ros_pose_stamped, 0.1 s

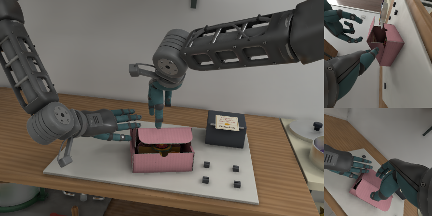R 28 91 168, 6 2 -100, 92 39 7, 52, tips 15 13 124, 23 79 125, 7 82 125, -10 40 66. L 39 242 84, 71 31 -64, -56 79 -24, 29, tips 56 -104 74, 27 -143 98, 5 -153 102, -17 -142 101. Base. Camera -695 -104 497, 90 23 -38, 27 -96 5
right_pose: {position: {x: 0.0279, y: 0.0909, z: 0.1683}, orientation: {x: 0.550, y: 0.834, z: 0.027, w: 0.021}}
right_gripper: {position: 0.0524}
right_thumb: {thumb_x: 0.0148, thumb_y: 0.0132, thumb_z: 0.1244}
right_index: {index_x: 0.0234, index_y: 0.0795, index_z: 0.1250}
right_middle: {middle_x: 0.0066, middle_y: 0.0818, middle_z: 0.1251}
right_ring: {ring_x: -0.0100, ring_y: 0.0398, ring_z: 0.0664}
left_pose: {position: {x: 0.0394, y: 0.2424, z: 0.0843}, orientation: {x: -0.323, y: 0.846, z: 0.019, w: 0.424}}
left_gripper: {position: 0.0294}
left_thumb: {thumb_x: 0.0557, thumb_y: -0.1037, thumb_z: 0.0741}
left_index: {index_x: 0.0265, index_y: -0.1428, index_z: 0.0977}
left_middle: {middle_x: 0.0048, middle_y: -0.1534, middle_z: 0.1019}
left_ring: {ring_x: -0.0171, ring_y: -0.1420, ring_z: 0.1013}
base: {forward: 0.0000, left: 0.0000, turn_left: 0.000}

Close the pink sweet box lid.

right_pose: {position: {x: 0.0265, y: 0.0910, z: 0.1613}, orientation: {x: 0.550, y: 0.834, z: 0.028, w: 0.022}}
right_gripper: {position: 0.0468}
right_thumb: {thumb_x: 0.0158, thumb_y: 0.0192, thumb_z: 0.1244}
right_index: {index_x: 0.0234, index_y: 0.0765, index_z: 0.1250}
right_middle: {middle_x: 0.0066, middle_y: 0.0788, middle_z: 0.1251}
right_ring: {ring_x: -0.0100, ring_y: 0.0408, ring_z: 0.0644}
left_pose: {position: {x: 0.0393, y: 0.2424, z: 0.0840}, orientation: {x: -0.323, y: 0.846, z: 0.020, w: 0.425}}
left_gripper: {position: 0.0297}
left_thumb: {thumb_x: 0.0558, thumb_y: -0.1037, thumb_z: 0.0742}
left_index: {index_x: 0.0278, index_y: -0.1430, index_z: 0.0975}
left_middle: {middle_x: 0.0047, middle_y: -0.1529, middle_z: 0.1024}
left_ring: {ring_x: -0.0171, ring_y: -0.1410, ring_z: 0.1013}
base: {forward: 0.0000, left: -0.0002, turn_left: 0.000}
